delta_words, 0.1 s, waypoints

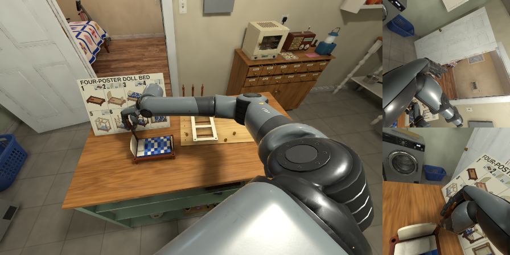R -281 522 441, -17 96 -23, -90 -6 43, 5, tips 17 35 123, 24 56 125, 6 57 125, -13 42 56. L -335 31 160, 25 -13 96, 88 -38 -28, 96, tips 17 13 122, 29 -106 123, 6 -107 125, -18 -107 121. Base. Head -33 50. Camera 661, 0 76 65, 100 0 0

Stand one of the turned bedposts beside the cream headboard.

R down 6 near 1 tipaway 0 close 5t501510497i500496499m500494498r500499501 L right 0 B500500500 E501500
